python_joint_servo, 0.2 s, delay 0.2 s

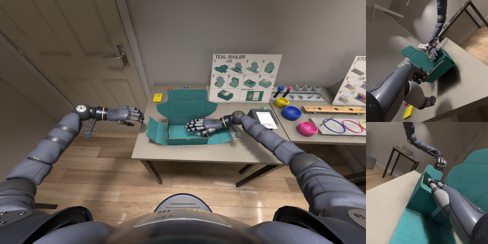R joints 38 37 -54 75 120 -64 -82, 483 -101 2, -13 46 -88, 4 89 46, 30, tips 56 104 74, 27 144 97, 4 153 101, -17 145 97, -40 123 85. L joints 21 51 -21 91 116 -67 -86, 503 241 100, 24 -44 -87, -4 89 -46, 49, tips 15 -15 124, 21 -79 125, 4 -79 125, -12 -79 122, -28 -81 109. Torso joints 703. Base. Head 0 53. Camera 123 1 607, 61 0 -80, 0 -100 0
right.servo_j([0.659, 0.650, -0.947, 1.304, 2.089, -1.121, -1.436])
right.gripper.move(0.030)
right.move_thumb(0.056, 0.104, 0.074)
right.move_index(0.027, 0.144, 0.097)
right.move_middle(0.004, 0.153, 0.101)
right.move_ring(-0.017, 0.145, 0.097)
right.move_little(-0.040, 0.123, 0.085)
left.servo_j([0.365, 0.897, -0.375, 1.583, 2.016, -1.173, -1.502])
left.gripper.move(0.049)
left.move_thumb(0.015, -0.015, 0.124)
left.move_index(0.021, -0.079, 0.125)
left.move_middle(0.004, -0.079, 0.125)
left.move_ring(-0.012, -0.079, 0.122)
left.move_little(-0.028, -0.081, 0.109)
torso.move(0.703)
base.move(0.000, 0.000, 0.000)
head.move(0.000, 0.921)

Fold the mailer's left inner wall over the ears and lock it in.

right.servo_j([0.649, 0.642, -0.946, 1.280, 2.097, -1.131, -1.456])
right.move_thumb(0.056, 0.104, 0.075)
right.move_index(0.027, 0.143, 0.096)
right.move_little(-0.040, 0.122, 0.086)
left.servo_j([0.219, 0.847, -0.352, 1.661, 1.944, -0.922, -1.652])
left.gripper.move(0.041)
left.move_thumb(0.015, -0.022, 0.123)
left.move_index(0.021, -0.074, 0.125)
left.move_middle(0.004, -0.078, 0.125)
left.move_little(-0.028, -0.080, 0.109)
torso.move(0.702)
head.move(0.001, 0.920)
